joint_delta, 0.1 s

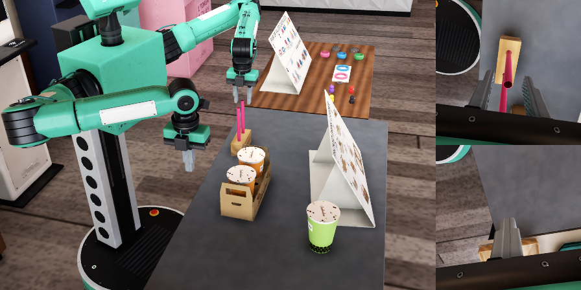R joints 120 50 -108 98 -70 93 -59, 583 -298 309, -1 0 -100, 97 25 -1, 0. L joints 118 65 -112 134 101 -84 -10, 408 273 199, -1 -1 -100, 97 24 -1, 40. Torso joints 603. Base. Camera 1228 -1093 1028, -48 69 -54, 84 54 -5

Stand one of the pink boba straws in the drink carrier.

R500500500501500500500500 L482499478504467525505500 B500500500
